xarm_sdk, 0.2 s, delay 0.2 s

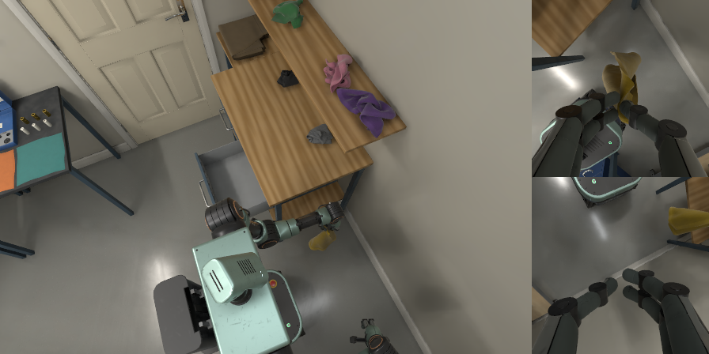R 413 -240 840, 13 23 -97, 32 91 26, 5, tips 0 -12 145, 12 11 146, -12 10 146. L 497 214 654, 0 0 -100, 75 -67 0, 0, tips 0 8 146, 12 -8 147, -12 -9 147. Base. Camera 138 -121 2148, 10 43 -90, 93 -36 -6
right.set_servo_cartesian([412.5, -240.2, 839.9, 165.1, 2.4, 160.0])
right.set_gripper_position(35)
right.move_thumb(0.0, -12.0, 145.4)
right.move_index(11.5, 10.6, 146.4)
right.move_middle(-11.5, 10.1, 146.1)
left.set_servo_cartesian([497.4, 214.3, 654.1, -179.9, 0.1, 48.2])
left.set_gripper_position(0)
left.move_thumb(0.0, 7.9, 145.9)
left.move_index(11.5, -8.3, 147.3)
left.move_middle(-11.5, -9.4, 147.2)
base.move(0.0, 0.0, 0.0)

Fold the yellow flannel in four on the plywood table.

right.set_servo_cartesian([413.2, -240.0, 878.3, 165.1, 2.5, 160.0])
right.set_gripper_position(36)
right.move_thumb(0.0, -11.9, 145.0)
right.move_index(11.5, 10.9, 146.3)
right.move_middle(-11.5, 9.4, 146.3)
left.set_servo_cartesian([498.0, 214.2, 692.8, -179.9, 0.1, 48.3])
left.move_thumb(0.0, -16.3, 132.0)
left.move_index(11.5, 10.4, 137.5)
left.move_middle(-11.5, 9.5, 137.5)
base.move(-0.1, 0.0, 0.0)
